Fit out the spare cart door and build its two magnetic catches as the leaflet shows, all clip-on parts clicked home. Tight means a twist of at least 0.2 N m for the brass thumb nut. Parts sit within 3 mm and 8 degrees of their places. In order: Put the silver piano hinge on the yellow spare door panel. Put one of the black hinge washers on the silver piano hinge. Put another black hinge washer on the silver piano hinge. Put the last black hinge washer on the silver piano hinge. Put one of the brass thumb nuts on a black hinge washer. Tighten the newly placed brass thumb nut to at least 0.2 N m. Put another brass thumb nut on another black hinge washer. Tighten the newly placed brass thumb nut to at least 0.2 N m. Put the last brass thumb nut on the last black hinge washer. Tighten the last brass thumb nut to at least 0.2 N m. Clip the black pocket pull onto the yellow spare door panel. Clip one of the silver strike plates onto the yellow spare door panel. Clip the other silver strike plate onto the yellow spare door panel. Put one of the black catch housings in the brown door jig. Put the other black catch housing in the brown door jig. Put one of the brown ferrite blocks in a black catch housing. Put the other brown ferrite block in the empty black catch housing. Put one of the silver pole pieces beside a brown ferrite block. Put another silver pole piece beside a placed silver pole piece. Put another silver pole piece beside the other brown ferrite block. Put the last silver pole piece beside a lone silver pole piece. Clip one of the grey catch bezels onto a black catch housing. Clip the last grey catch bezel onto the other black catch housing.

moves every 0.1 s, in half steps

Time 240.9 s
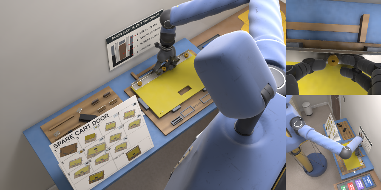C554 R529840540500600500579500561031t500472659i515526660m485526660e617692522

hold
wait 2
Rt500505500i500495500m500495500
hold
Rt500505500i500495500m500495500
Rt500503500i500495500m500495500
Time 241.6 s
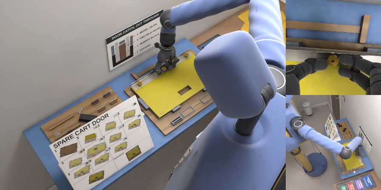C554 R529840540500600500578500562022t500477659i515521660m485522660e617692522

Rt500503500i500495500m500495500
Rt500498500i500495500m500495500
Ri500500499m500495500
Ri500500499m500495500
Rm500495500
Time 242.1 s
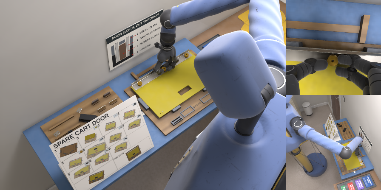C554 R529840540500600500578500562019t500476659i515519660m485515660e617692522

Rm500495500
Rm500495500
Rm500495500
Rt500509496i500494497m500496497
Rt500516492i500489495m500492494
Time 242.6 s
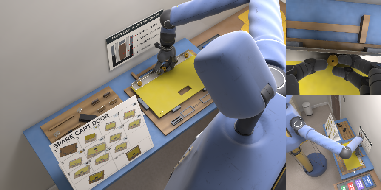C554 R529840540500600500578500562016t500476659i515519660m485508660e617692522

Rt500520489i500485492m500489491
Rt500516491i500487493m500493495
R503496497500508500500t500517490i500484492m500496498
R503498497500520500500i500482491
R503498497501530499500t500519489i500479491m500496500
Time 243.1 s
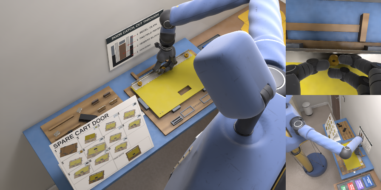C554 R529840540500600500582500557007t500480659i515520660m485498653e617693522

R501496499501532499500i500479490
R501498499500532500500
R501498499500534500500e496502501
R503498497500528500500
hold
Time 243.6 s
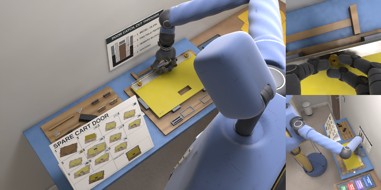C554 R528840540500600500594500534004t500481659i515519661m485496653e617693522

hold
Rt500514491i500484492
R504500499501502499500t500505498i500494498m500499500
Rt500499500i500501500m500501500
Rt500498500i500502500m500502500
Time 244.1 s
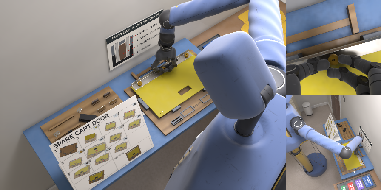C554 R528840540500600500595500531006t500480659i515520661m485496654e617693522

R503500500500502500500t500497499i500504500m500504500
Rt500496499i500505500m500505500
Rt500489501i500511500m500523504
Rt500489501i500507499m500524505
Rt500492501i500502499m500521505
